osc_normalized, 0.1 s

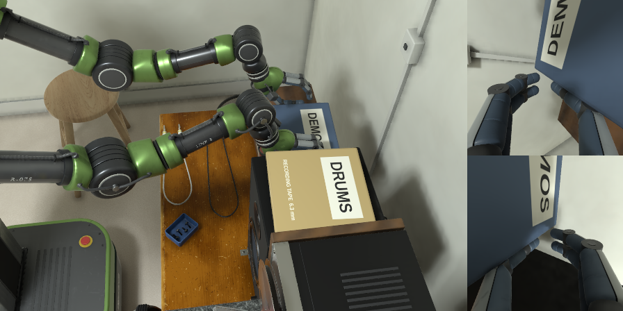R 870 -51 272, 85 -8 -51, 52 8 85, 18, tips 0 -18 145, 12 17 146, -12 17 146. L 883 159 272, 85 -15 -51, -52 -7 -85, 18, tips 0 18 146, 12 -17 147, -12 -17 147. Camera 574 -789 1291, 7 60 -79, 99 -12 0

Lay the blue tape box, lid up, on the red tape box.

[0.000, 0.000, -0.053, 0.000, 0.000, 0.000, 0.74, 0.000, 0.000, 0.000, 0.000, 0.000, 0.000, 0.000, 0.000, 0.000, 0.002, 0.001, -0.054, 0.000, 0.000, 0.000, 0.72, 0.000, 0.000, 0.000, 0.000, 0.000, 0.000, 0.000, 0.000, 0.000]
